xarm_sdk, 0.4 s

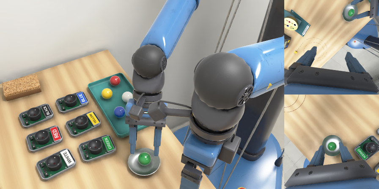R 522 23 57, 31 30 -90, 69 -72 0, 48. L 544 206 205, 0 0 -100, -94 -33 0, 94. Camera 819 374 708, -45 -54 -71, -77 64 -1
right.set_servo_cartesian([521.9, 22.6, 57.1, -180.0, -25.5, 43.7])
right.set_gripper_position(434)
left.set_servo_cartesian([544.4, 206.4, 205.3, -179.9, -0.1, -70.9])
left.set_gripper_position(850)

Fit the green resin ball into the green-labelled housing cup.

right.set_servo_cartesian([529.4, 30.1, 34.1, -180.0, -25.5, 43.8])
left.set_servo_cartesian([544.5, 206.4, 205.1, -179.9, -0.1, -70.9])
